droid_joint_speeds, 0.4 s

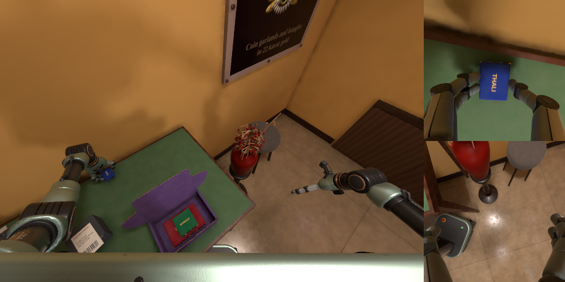R joints -25 61 106 60 -52 78, 408 -433 133, 34 15 -93, 41 -91 0, 126, tips 0 -96 131, 12 95 133, -12 95 133. L joints 23 32 47 26 -68 116, 503 553 37, 10 10 -99, 73 -69 0, 46, tips 0 32 145, 12 -32 146, -12 -32 146. Torso joints 883. Base. Head 0 53. Camera 128 0 817, 60 0 -80, 0 -100 0

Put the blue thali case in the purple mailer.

[0.01, -0.01, 0.00, 0.00, -0.01, 0.00, 0.00, 0.000, 0.000, 0.000, 0.000, 0.000, 0.000, 0.000, 0.000, 0.000, -0.19, 0.22, 0.70, 0.18, -0.50, 0.24, 0.75, 0.000, 0.005, 0.000, 0.000, 0.000, 0.000, 0.000, 0.000, 0.000, 0.000, 0.000, 0.000, 0.000, 0.00, 0.00]
